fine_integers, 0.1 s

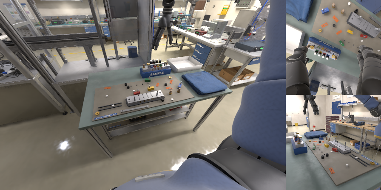R 835 -435 348, 0 0 -100, -35 94 0, 152, tips 0 -92 177, 15 90 178, -15 90 178. Base. Head -19 44. Camera 134 -33 586, 68 -23 -70, -33 -95 0
83503,-43489,34763,5621,-30879,-22,15230,0,-9178,17670,1517,9017,17822,-1517,9017,17822,0,0,0,-3319,7665

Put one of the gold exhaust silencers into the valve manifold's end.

83142,-43547,35184,5755,-30846,-39,13877,0,-7978,17670,1517,7817,17822,-1517,7817,17822,-5,-6,-5,-3328,7665
